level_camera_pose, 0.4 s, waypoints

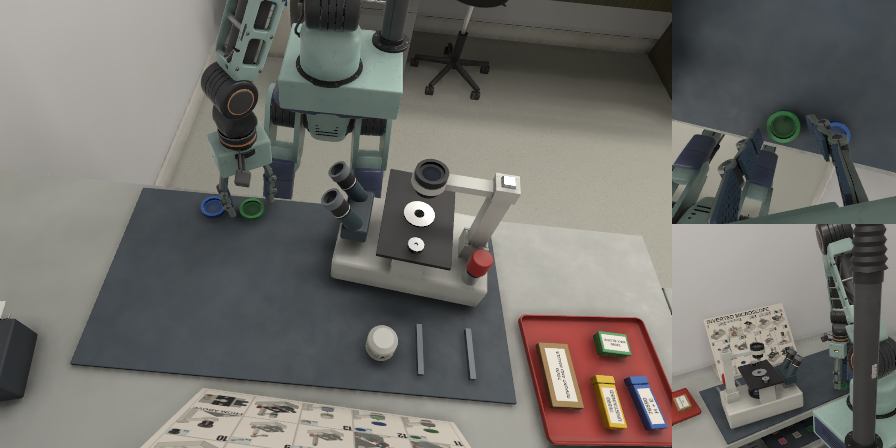R -138 719 538, 0 100 1, -90 0 -44, 70. Base. Camera 767, 4 83 56, 100 -5 0
R465680384500600501410500456070 B500500500

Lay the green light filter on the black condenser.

R465683384500600500410500456070
